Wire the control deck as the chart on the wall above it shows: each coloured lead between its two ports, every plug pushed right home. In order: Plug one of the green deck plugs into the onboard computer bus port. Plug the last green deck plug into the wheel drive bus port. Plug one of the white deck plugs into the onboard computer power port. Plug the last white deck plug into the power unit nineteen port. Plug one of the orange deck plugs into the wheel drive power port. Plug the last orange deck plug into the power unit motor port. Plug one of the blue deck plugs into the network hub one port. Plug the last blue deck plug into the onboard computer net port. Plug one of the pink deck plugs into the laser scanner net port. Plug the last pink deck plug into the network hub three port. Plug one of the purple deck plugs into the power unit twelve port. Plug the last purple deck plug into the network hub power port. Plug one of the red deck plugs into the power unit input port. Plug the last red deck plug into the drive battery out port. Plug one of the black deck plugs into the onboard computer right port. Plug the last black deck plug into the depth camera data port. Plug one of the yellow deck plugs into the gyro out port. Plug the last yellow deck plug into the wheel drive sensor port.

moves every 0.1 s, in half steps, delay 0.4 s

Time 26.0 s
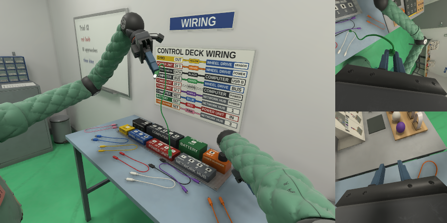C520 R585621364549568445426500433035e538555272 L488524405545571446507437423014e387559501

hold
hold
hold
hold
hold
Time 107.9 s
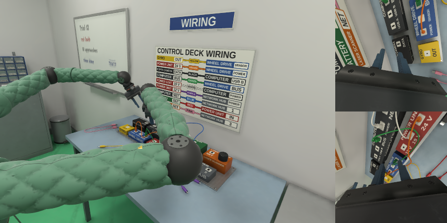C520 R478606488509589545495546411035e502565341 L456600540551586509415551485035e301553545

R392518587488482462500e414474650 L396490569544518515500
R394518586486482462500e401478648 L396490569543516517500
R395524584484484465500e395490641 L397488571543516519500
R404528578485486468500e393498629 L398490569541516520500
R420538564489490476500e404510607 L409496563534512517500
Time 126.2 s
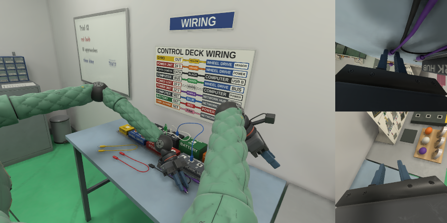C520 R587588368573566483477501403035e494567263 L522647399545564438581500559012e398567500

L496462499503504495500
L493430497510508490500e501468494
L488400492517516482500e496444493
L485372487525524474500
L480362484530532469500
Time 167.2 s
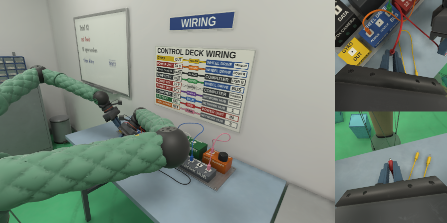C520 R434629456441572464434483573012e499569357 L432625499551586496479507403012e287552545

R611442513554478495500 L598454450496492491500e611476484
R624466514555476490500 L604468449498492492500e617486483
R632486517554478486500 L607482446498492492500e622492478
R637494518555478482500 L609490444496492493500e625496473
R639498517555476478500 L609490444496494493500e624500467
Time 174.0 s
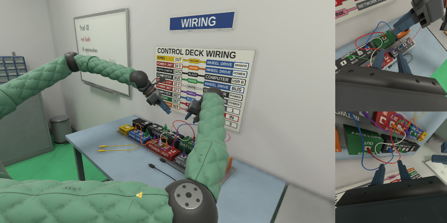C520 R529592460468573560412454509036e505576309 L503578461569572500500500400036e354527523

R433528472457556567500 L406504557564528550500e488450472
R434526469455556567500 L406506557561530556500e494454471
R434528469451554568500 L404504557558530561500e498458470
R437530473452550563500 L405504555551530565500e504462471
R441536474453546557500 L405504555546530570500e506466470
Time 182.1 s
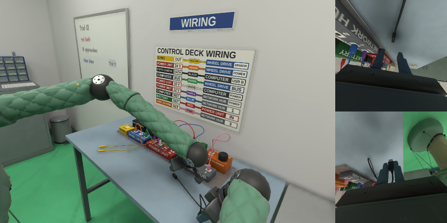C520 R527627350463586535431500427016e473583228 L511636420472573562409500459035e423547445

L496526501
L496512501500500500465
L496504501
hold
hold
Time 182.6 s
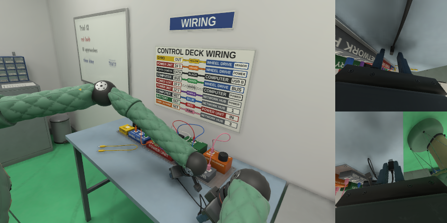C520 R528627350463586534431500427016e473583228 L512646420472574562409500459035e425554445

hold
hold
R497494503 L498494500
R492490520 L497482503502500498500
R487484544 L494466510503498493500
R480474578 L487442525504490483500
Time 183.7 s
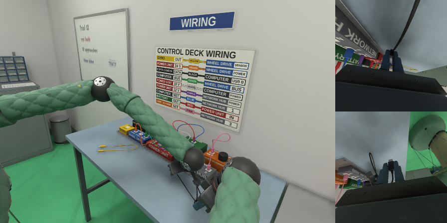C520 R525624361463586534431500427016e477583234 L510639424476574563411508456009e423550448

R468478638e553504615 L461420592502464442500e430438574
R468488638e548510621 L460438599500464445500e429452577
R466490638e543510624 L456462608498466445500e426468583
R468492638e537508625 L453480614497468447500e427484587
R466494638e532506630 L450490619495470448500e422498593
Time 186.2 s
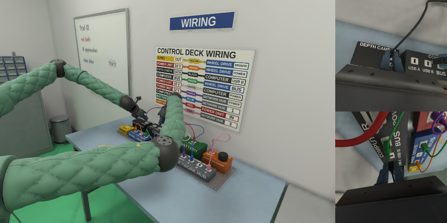C520 R492623518464587535431500428016e493585372 L466626541550568553572500431009e323540539

hold
R501496496 L501496496
R503496493 L503496493
R503496493 L503496493
hold
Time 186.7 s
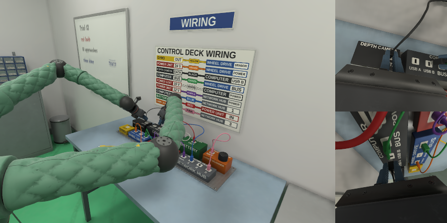C520 R492624518464587535431500428016e493586373 L466626542550568553573500432009e323541539

hold
hold
R495502497498498500500 L500498498503502497500
R493506497 L500502498505504495500
R494508499 L498504498503504495500
R498508498 L500506498
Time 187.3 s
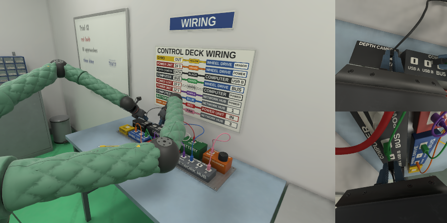C520 R492624517464587535431500428016e493586372 L466626541550568553573500432009e324541539

R499510496 L500510498
R501514496 L499514496
R499518496 L499518496e522514499
R500520498 L500520498
R500518498 L500518498
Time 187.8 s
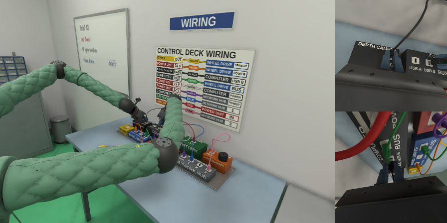C520 R491626517464587534432500427016e493587373 L466627541553566553571499430009e323543540

L500512498
R500502498 L500502498
R500496498 L500496498
R500494498 L500494498
hold
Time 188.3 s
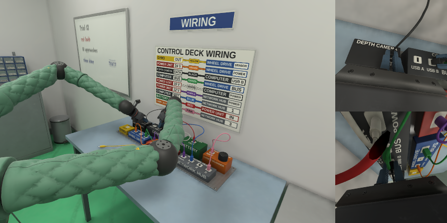C520 R491629517463586534432500427016e493589373 L466630541553565554571499430009e324544540

hold
R499498496 L500498498
R499502496500500500515 L500502498500500500515
R499502496500500500514 L500502498500500500514
R499498496 L499498496
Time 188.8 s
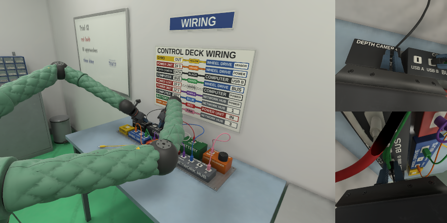C520 R491629517463587533432499427016e493589373 L466630541553566553571499430009e323544540

R503484493e494496518 L494486493
R507462492e495480513 L491466488
R510432488 L484442481e495478495
R511408483 L478418476e488466492
R509386486 L481396478e483456489
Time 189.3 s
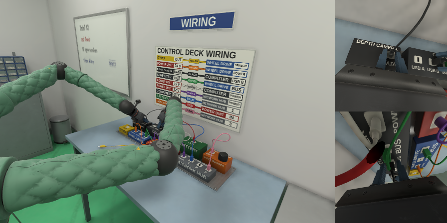C520 R491629517463587534432499427030e493589373 L466630541553566553571499430023e323544540

R506372490500500500505 L484384483500500502512e484450485
R505364493 L484388481500500508500e492448481
R504364491498502500500 L476402474498500517500e498450480
R497386476491506506500 L460440455494502538500e517446474
R486418454480514510500 L442480439490504559500e538446469
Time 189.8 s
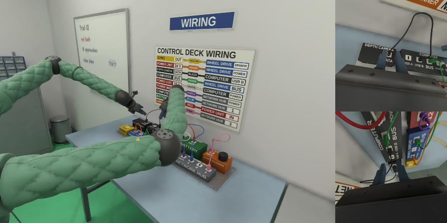C520 R494608515464587534432500427030e494578371 L462611537553566553571499430023e317536539

R473466422463528518500 L426512424483508575500e555458470
R462504398448540524500 L419530417477512585500e568476475
R454532383436546524500 L414540414470514588500e576494482
R449540376429548521500 L412540413464514588500e581510487
R447544376426548516500 L412540415456514583500e578528493
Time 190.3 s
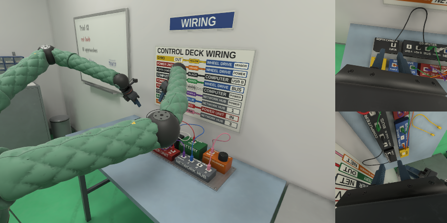C520 R493580508462588527427489433035e493562372 L452596527530582549567518428035e315520532

R446542374424548510500 L414538414451514578500e577542498
R447542376423548504500 L417540418448512573500e573556505
R448542372420546499500 L421544419447510569500e568568510
R449544376421542493500 L434552432455506555500e556572514
R447544376419540487500 L445562444464502541500e548574514
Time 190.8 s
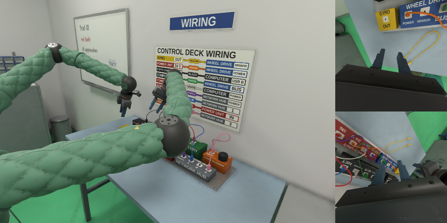C520 R480589478450587494414450488035e498560357 L429606506467592521534533412035e329517528

R450542382427536483500 L456570458475500526500e538568514
R454540391437528483500 L466574466485500516500e533564511
R461534406452520486500 L471572471490500510500e529558510
R466532419465514489500 L474570475490500508500e528558508
R475524440478508492500 L482552481491500506500
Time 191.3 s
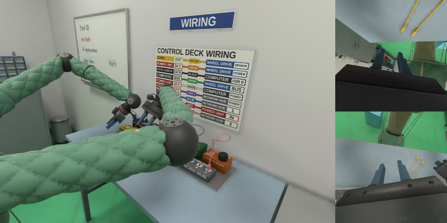C520 R467600446445573458420470553035e501557343 L412619488428569493517508402035e340530530

R484516463487504497500 L487534486495500503500
R492506481 L492516493
R496500493
hold
R498498498
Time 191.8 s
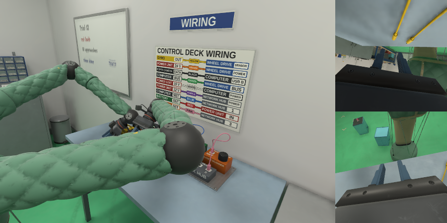C520 R459609426445562444428499569035e502554333 L406636482422561487517500401035e345542533

hold
hold
R496498501
L496498501
R496498501500500498500
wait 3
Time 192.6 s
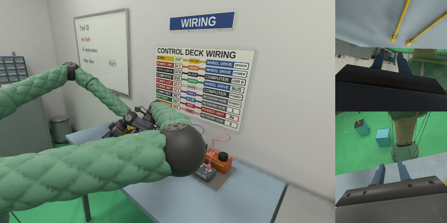C520 R458609425445561443428500569035e502555332 L406637482422561487517500401035e345544533

L500508498500494502500
L500520498500490502500
L498534498500486500500
L498538498500486500500e511532504
L498534498e515528501
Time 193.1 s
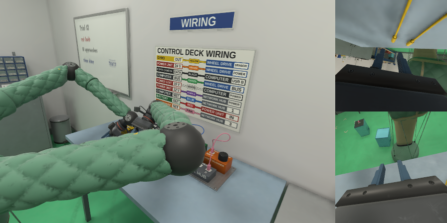C520 R458610425445561443428500569035e502554332 L405638482422561486517500401035e345544533

L500522498500496500465e516520499
Le512516499
L500500498
hold
hold
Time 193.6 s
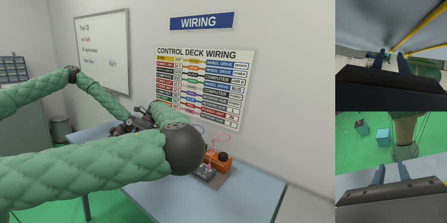C520 R458610425445561443428500569035e502555332 L405646482423560479526500404035e345549535

hold
R496498501 L498496500
R482502512 L498484502501500496500
R465506528 L498470509500500492500
R438514552500498500500e489512574 L494452530502502479500
R417522571e482514598 L491440555500502463500
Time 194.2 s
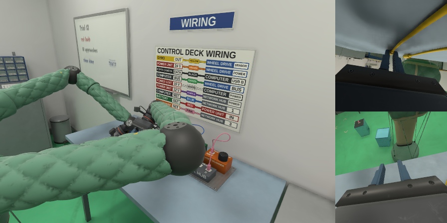C520 R458610425445561443428500569035e502554332 L405647482423560478527500404011e346550535

R398526585502498500500e475516614 L489434584500502445500
R392526589502498500500e469522621 L487440603502504432500
R393528591e462528627 L487452609506506425500
R396532588502498500500e457532624 L489462609508508425500
R407536579e457536612 L492474604510508430500
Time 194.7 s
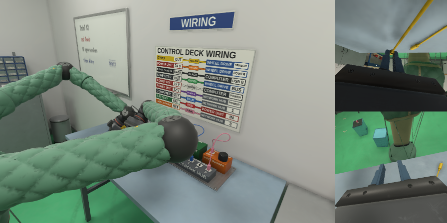C520 R444614438446561442427500569035e500555345 L405637490436574479526495403011e333544538

R419544569e457538597 L495482593511506436500
R434554555502500500500 L497490572510504451500
R452556541 L498492547507504466500
R471544525 L500494518
R480530512
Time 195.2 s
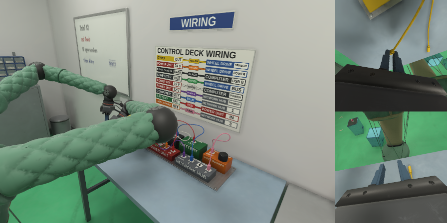C520 R418622461447562442426500567035e491560374 L402628518492599486513487402011e288546544

R491512504 L501498496500500500500
hold
hold
hold
R500498498
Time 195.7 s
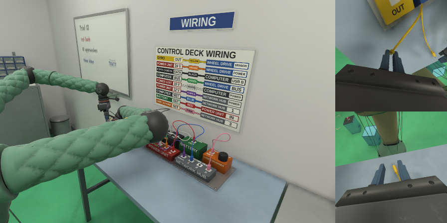C520 R408634469448562442426500567035e485568388 L402627527513599490509488401011e270554543

hold
R501498496 L501496496
L501496494
R501496496
hold
hold
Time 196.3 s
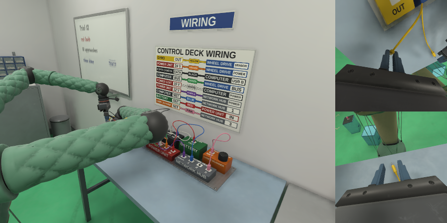C520 R408634470448562442426500567035e484568388 L402627528513599489509488401011e270554543

R500498498
hold
R499502496502494500500
R497510495502484498500
R493524495503474497500e474510540
R489536496503468497500 L500496498
R491542496502472500500
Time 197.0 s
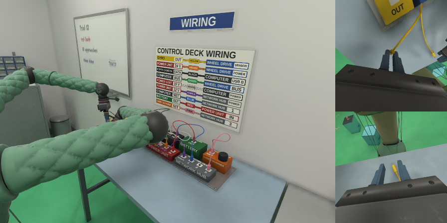C520 R408634469448562442426500567035e485568388 L402627527513599489509488401011e270554543

R495544495502484500500
R501532496502494498500
R501520496
R499510496500500500465
hold
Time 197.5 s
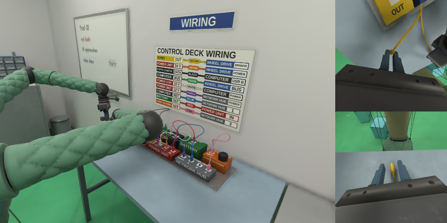C520 R406643469462564433413500549035e480571395 L402627527513599489509488401011e270554543

hold
hold
hold
hold
R500488498502500500500
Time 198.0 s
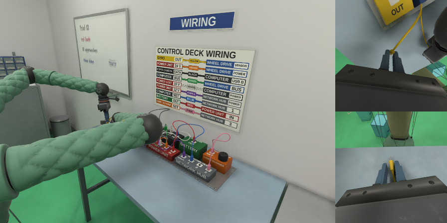C520 R406647469463564433412500548011e479574396 L402627527513599489509488401011e270554543

R502474500504500501500
R511448506515498503500e506472489
R523420513529496504500 Le511498502
R538396525548494506500
R550386532565490507500
R565400543575486504500 L505496497503494497500
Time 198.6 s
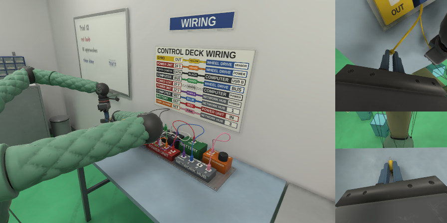C520 R407644469463566434412498548010e480573396 L402627527513599489509488401011e270554543

R579416555580484499500e538478422 L515496501509486496500
R592444566583480494500e537498425 L528494504517472492500
R602472576585478488500e536524429 L544492507523456485500
R612488584588478481500e534540431 L561490509530444477500
R619494587590478472500e531552436 L578488512533438470500
